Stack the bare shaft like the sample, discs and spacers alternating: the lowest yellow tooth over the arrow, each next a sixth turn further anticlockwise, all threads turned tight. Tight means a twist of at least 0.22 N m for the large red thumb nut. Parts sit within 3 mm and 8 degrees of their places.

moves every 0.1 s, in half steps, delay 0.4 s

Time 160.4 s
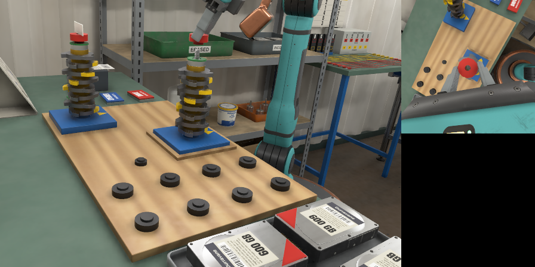C522 R501531468457589514531500595043

R500510502
R500510502
R502510502
R502510504
R502512504
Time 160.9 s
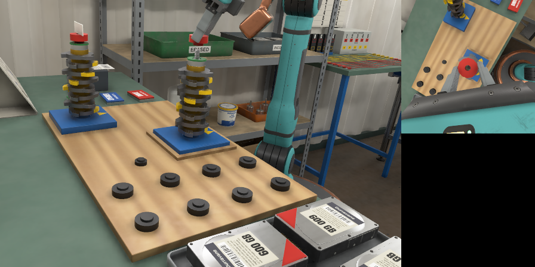C522 R501532468457589514531500595043

R502512504
R502512502
R502510502
R502510502
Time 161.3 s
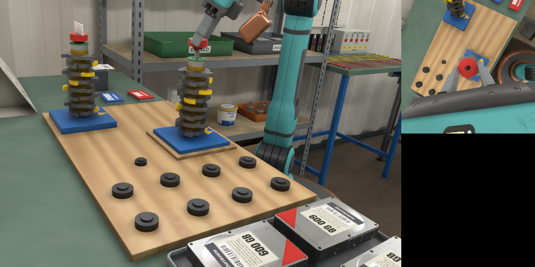C522 R501534467457589514531500595043

R500508504
hold
R502500502
hold
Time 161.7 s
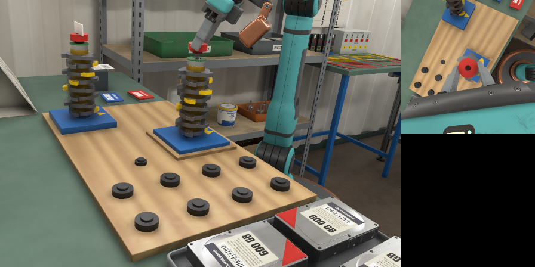C522 R501537468457589514531500595043

hold
R502498502
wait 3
R502498502500500500511
hold
hold
R500496504
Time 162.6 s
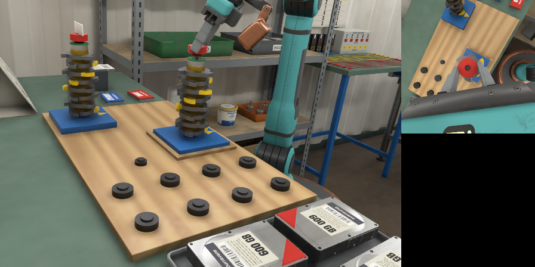C522 R501538468457589514531500595043

R500498504498494496500
R500500504495482484500
R502502504494464466500
R502502502493440444500
R500502502495428434500
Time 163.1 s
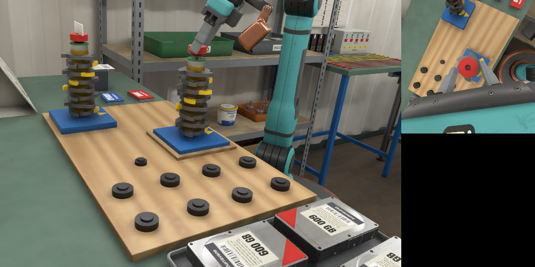C522 R501538467457589514531500595054

R500502502497430438500
R500500502500446452500
hold
R502498502501486486500
